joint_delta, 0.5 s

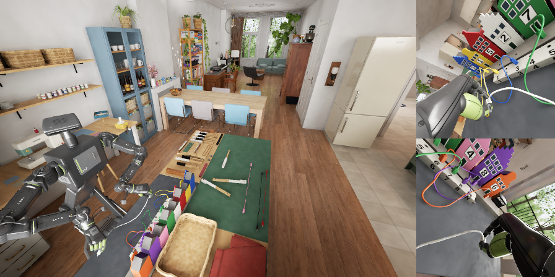R joints 80 68 -109 123 24 -75 80, 444 -347 75, 3 -30 -95, 98 -19 9, 1, tips 15 37 124, 16 60 125, 7 45 63, -10 43 55, -22 42 51. L joints 76 5 -102 90 35 -112 107, 496 47 86, 8 36 -93, -87 -43 -24, 1, tips 16 -35 124, 16 -59 124, 7 -45 63, -11 -43 56, -22 -42 51. Torso joints 436. Base. Camera 1186 -653 1077, -27 82 -51, 95 31 -2

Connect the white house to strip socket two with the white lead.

R481535539515522665678499t501511496i502489496m500500501r500500500l500500500 L468562582522433543727499t501491497i501509497m500500500r500500500l500500500 B500500500
